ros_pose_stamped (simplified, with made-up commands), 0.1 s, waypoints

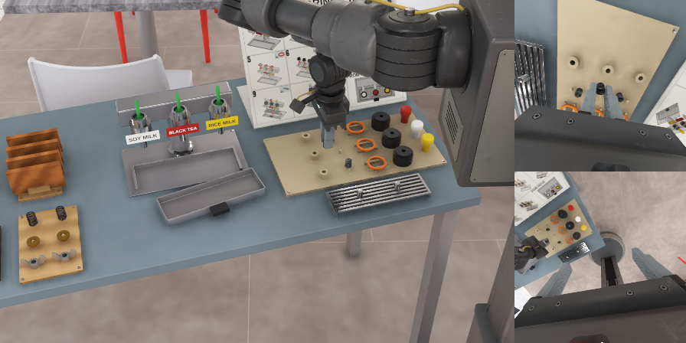R 457 -8 447, 0 0 -100, 0 -100 0, 110. L 451 334 59, 1 0 -100, 97 26 1, 15. Base. Camera -840 465 1131, 74 2 -67, 0 -100 -3
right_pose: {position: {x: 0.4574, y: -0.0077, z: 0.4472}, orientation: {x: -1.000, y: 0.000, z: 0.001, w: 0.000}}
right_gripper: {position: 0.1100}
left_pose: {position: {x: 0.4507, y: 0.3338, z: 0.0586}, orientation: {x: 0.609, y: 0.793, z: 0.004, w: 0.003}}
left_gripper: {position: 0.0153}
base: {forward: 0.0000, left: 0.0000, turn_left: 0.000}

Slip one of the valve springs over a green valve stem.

right_pose: {position: {x: 0.4565, y: -0.0071, z: 0.4475}, orientation: {x: -1.000, y: 0.000, z: 0.000, w: 0.000}}
left_pose: {position: {x: 0.4503, y: 0.3672, z: 0.0964}, orientation: {x: 0.610, y: 0.793, z: -0.003, w: 0.002}}
left_gripper: {position: 0.0105}
base: {forward: 0.0008, left: 0.0000, turn_left: 0.000}
